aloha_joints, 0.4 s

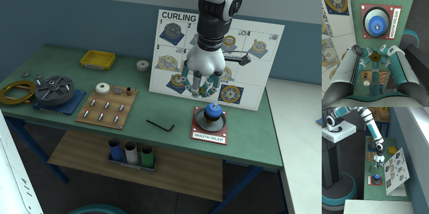R joints -4 42 100 0 38 -162, 607 34 144, 0 -1 -100, -97 24 0, 22, tips 0 -20 147, 20 -6 147, 12 15 147, -10 14 145, -17 -6 146. Torso joints 835. Base. Camera 231 -207 542, 45 49 -75, 76 -65 3
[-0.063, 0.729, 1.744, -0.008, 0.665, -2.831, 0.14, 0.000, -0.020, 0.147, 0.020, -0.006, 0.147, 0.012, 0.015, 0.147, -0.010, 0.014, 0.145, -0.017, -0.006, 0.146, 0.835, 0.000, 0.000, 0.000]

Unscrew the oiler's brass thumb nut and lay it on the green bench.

[-0.144, 0.844, 1.782, -0.005, 0.515, -2.750, 0.04, 0.001, -0.008, 0.141, 0.002, -0.002, 0.138, 0.002, 0.001, 0.138, -0.001, 0.005, 0.138, -0.003, -0.002, 0.138, 0.835, 0.000, 0.000, 0.000]
